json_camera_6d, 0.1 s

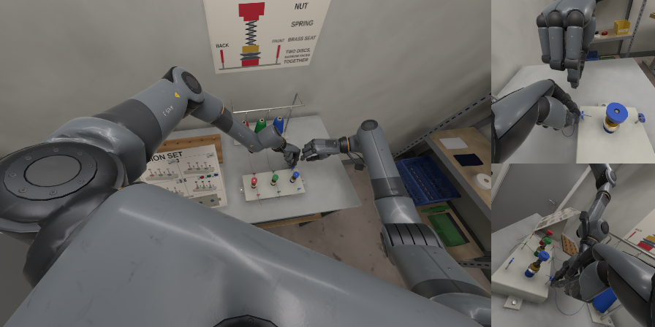R 262 -24 718, -40 36 85, -91 -29 -30, 5, tips 17 31 123, 25 62 125, 6 44 75, -13 40 67. L 213 8 776, 13 77 62, -82 43 -37, 0, tips 16 -44 123, 24 -53 125, 6 -44 69, -13 -41 61. Base. Head 22 62. Camera 742, 0 -47 -88
{"right": {"position": [0.262, -0.024, 0.718], "rotation": [-0.134, 0.889, -0.438, -0.908, -0.287, -0.305], "gripper": 0.005, "thumb": [0.017, 0.031, 0.123], "index": [0.025, 0.062, 0.125], "middle": [0.006, 0.044, 0.075], "ring": [-0.013, 0.040, 0.067]}, "left": {"position": [0.213, 0.008, 0.776], "rotation": [0.553, 0.465, -0.692, -0.823, 0.435, -0.365], "gripper": 0.000, "thumb": [0.016, -0.044, 0.123], "index": [0.024, -0.053, 0.125], "middle": [0.006, -0.044, 0.069], "ring": [-0.013, -0.041, 0.061]}, "base": [0.000, 0.000, 0.000], "head": [0.380, 1.083]}

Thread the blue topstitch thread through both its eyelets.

{"right": {"position": [0.249, -0.009, 0.719], "rotation": [-0.253, 0.886, -0.388, -0.889, -0.371, -0.268], "gripper": 0.005, "thumb": [0.017, 0.031, 0.124], "index": [0.025, 0.062, 0.125], "middle": [0.006, 0.044, 0.075], "ring": [-0.013, 0.040, 0.068]}, "left": {"position": [0.213, 0.008, 0.775], "rotation": [0.553, 0.466, -0.691, -0.823, 0.435, -0.365], "gripper": 0.000, "thumb": [0.018, -0.048, 0.122], "index": [0.024, -0.050, 0.123], "middle": [0.006, -0.044, 0.070], "ring": [-0.013, -0.041, 0.062]}, "base": [0.000, 0.000, 0.000], "head": [0.379, 1.082]}
